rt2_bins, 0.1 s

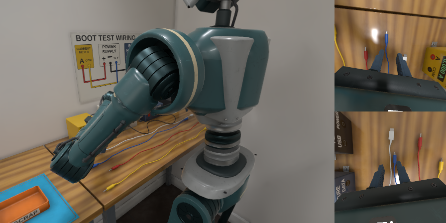R 423 -412 901, 7 -39 -92, -98 -22 2, 32. L 409 174 900, 18 24 -96, 97 -20 13, 32. Base. Camera -241 535 1359, 59 -71 -39, -75 -66 4

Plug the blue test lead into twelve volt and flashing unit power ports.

0 124 124 122 128 128 116 181 124 135 123 129 130 138 180 128 128 128
